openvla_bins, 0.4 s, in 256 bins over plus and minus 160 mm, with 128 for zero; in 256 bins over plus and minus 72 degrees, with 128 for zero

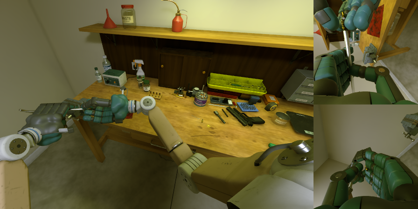R -305 18 593, -100 4 -5, -3 47 88, 6, tips 0 -22 182, 43 10 184, 14 10 184, -14 10 184, -43 10 184. L -426 62 611, -6 -23 97, 3 97 23, 0, tips 0 -29 148, 43 -48 185, 14 -48 185, -14 -48 185, -43 -48 185. Camera 694, 0 -76 -65

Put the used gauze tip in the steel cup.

128 132 128 209 125 132 0 128 137 125 128 134 127 128 134 127 128 134 127 128 133 127 128 128 128 128 128 128 0 128 128 128 128 128 128 128 128 128 128 128 128 128 128 128
